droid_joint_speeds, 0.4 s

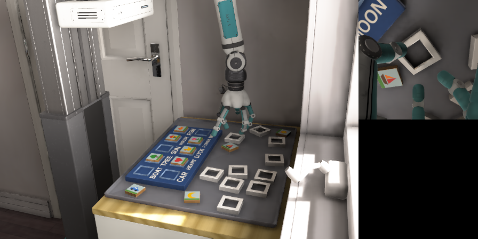R joints -16 74 96 1 10 23, 503 125 59, 0 0 -100, 99 -15 0, 57, tips 0 -36 147, 113 -37 129, 21 30 147, -21 30 147, -113 -36 129. Torso joints 936. Camera 790 -1118 612, -35 86 -37, 93 36 -6

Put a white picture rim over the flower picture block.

[0.00, 0.06, -0.06, -0.01, 0.01, 0.00, 0.55, 0.000, -0.016, 0.000, 0.000, 0.000, 0.000, 0.010, 0.012, 0.000, -0.010, 0.013, 0.000, 0.000, 0.000, 0.000, 0.000]
